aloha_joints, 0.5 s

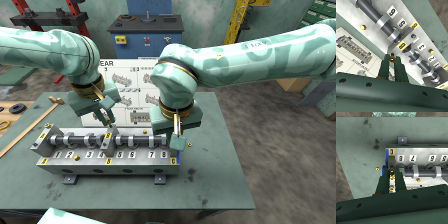R joints 115 5 -99 108 -105 94 -133, 354 42 202, 0 0 -100, -42 91 0, 12. L joints 136 58 -126 131 128 -90 136, 377 254 204, 1 1 -100, -69 72 0, 12. Torso joints 301. Base. Head 12 48. Camera 158 17 535, 65 14 -74, 21 -98 0
[2.373, 1.019, -2.200, 2.287, 2.241, -1.579, 2.369, 0.11, 2.001, 0.094, -1.724, 1.893, -1.836, 1.636, -2.316, 0.11, 0.301, 0.000, 0.000, 0.000, 0.209, 0.837]

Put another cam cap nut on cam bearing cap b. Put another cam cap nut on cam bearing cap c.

[2.348, 1.016, -2.209, 2.290, 2.213, -1.567, 2.372, 0.00, 1.987, 0.094, -1.735, 1.897, -1.848, 1.624, -2.297, 0.00, 0.301, 0.000, 0.000, 0.000, 0.209, 0.837]
